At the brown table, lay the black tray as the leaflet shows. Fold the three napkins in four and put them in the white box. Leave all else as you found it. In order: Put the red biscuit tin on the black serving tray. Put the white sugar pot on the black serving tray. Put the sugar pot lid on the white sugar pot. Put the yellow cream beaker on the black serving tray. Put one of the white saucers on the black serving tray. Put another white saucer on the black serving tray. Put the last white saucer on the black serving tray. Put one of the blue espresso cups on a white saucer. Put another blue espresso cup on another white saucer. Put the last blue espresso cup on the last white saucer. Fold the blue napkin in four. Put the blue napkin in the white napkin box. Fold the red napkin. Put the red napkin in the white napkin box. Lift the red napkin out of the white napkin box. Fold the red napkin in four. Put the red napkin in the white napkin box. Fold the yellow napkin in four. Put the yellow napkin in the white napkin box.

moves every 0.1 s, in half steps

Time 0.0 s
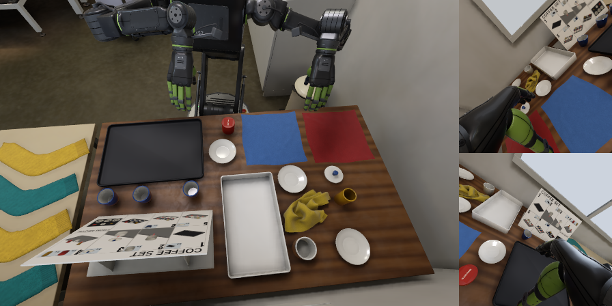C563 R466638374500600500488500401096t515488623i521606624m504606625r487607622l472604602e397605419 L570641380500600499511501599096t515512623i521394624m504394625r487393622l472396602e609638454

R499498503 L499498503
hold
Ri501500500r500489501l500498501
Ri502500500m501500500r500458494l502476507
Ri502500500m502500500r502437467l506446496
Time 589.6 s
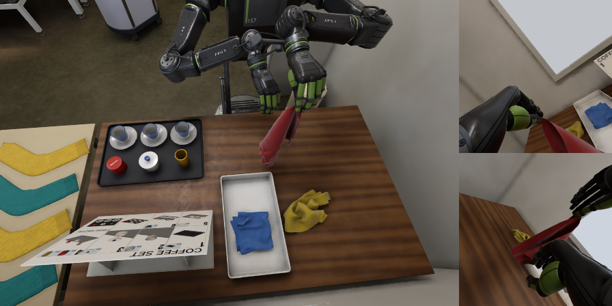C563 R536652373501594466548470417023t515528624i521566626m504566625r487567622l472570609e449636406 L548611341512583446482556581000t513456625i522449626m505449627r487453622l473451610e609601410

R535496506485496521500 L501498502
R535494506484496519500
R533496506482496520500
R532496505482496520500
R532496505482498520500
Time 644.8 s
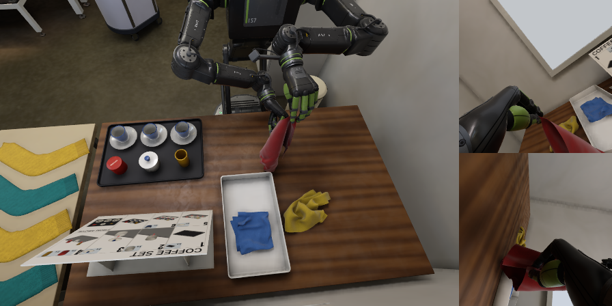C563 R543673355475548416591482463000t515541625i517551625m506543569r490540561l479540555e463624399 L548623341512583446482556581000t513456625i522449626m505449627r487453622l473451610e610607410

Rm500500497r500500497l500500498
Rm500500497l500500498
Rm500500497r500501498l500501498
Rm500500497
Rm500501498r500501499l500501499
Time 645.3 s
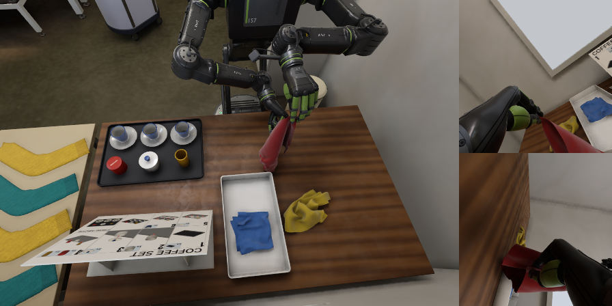C563 R543673355475548416591482463000t515541625i517551625m506544564r490541557l479541552e463624399 L548623341512583446482556581000t513456625i522449626m505449627r487453622l473451610e610607410

Rr499501499l500501499
R499496503m500501499
R498494505502498499500r500501499 L501498502500502500500
R497492508504496499500r500502499 L501496502503506501500
R494488511506496498500 L501494502503510501500
R491484516508494499500e481480501 L503494501503516501500
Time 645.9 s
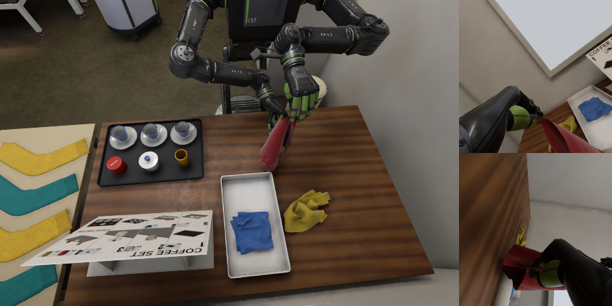C563 R542672356477550417592483464000t515541625i517551625m506545563r490543556l478542551e460622399 L548622341510584446485555582000t513456625i522449626m505449627r487453622l473451610e612607411

R488482520510492498500e475470501 L503494501504520500500
R485480521514492497500e470474505 L504492500506522500500
R486476525516492496500e464476508 L502490499507524502500
R484476526514490497500e465474509 L502492499507526502500
R484476524514490497500 L502492499508526499500
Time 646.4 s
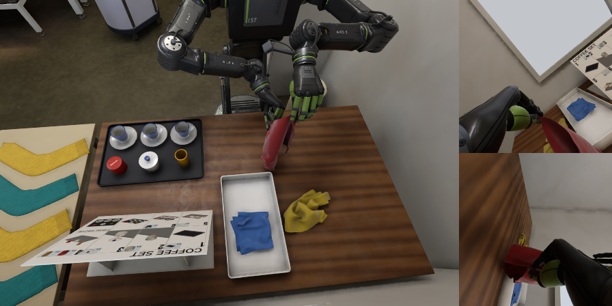C563 R539667362485561422594484470000t515541625i517551625m506545563r490543556l478542551e452615400 L548621340498587450504550587000t513456625i522449626m505448627r487453622l473451610e620607414

R484476526516490498500 L504492499508526499500
R486474525516490498500 L503492497506526500500
R489474526516490498500 L501496497508528499500
R489474528516490498500 L500498500508528499500
R492472529519490499500 L500498500507526497500
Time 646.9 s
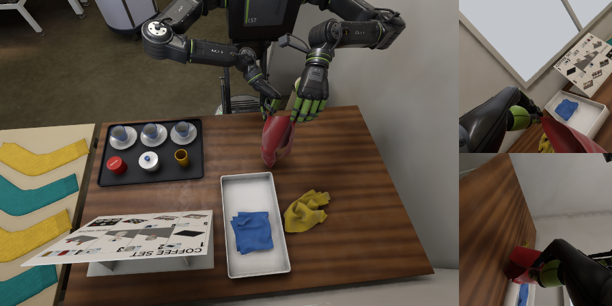C563 R536661369494572431596486477000t515541625i517551625m506545563r490543556l478542551e442606404 L548620340488590459527543586000t513456625i522449626m505448627r487453622l473451610e626606417

R495472530519490499500 L500500500509526496500
R495472532519490499500 L499500498509526494500
R497470531521488498500e484450515 L499502498509526494500e499488503
R500468532521488498500 L497504499509526494500
R500470532520488501500 L500504500508526493500
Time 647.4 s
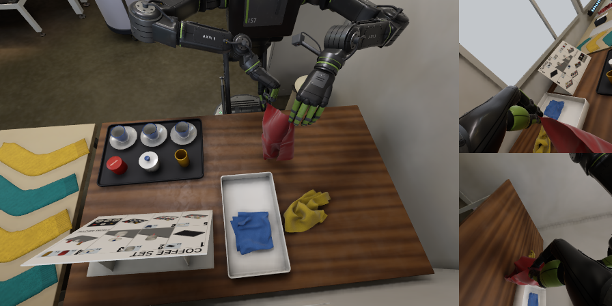C563 R535654378501584445598488485000t515541625i517551625m506545563r490543556l478542551e437594408 L547621339484594471550534580000t512456625i522449626m505448628r487453622l473451610e626604417

R500472532520488501500 L498504501508528493500
R498470529520490501500 L497504499508528493500
R500470526520490503500i503482492 L496506500508526493500
R503472525520490503500 L496506501505524491500
R506474521519492503500 L498508501505524491500
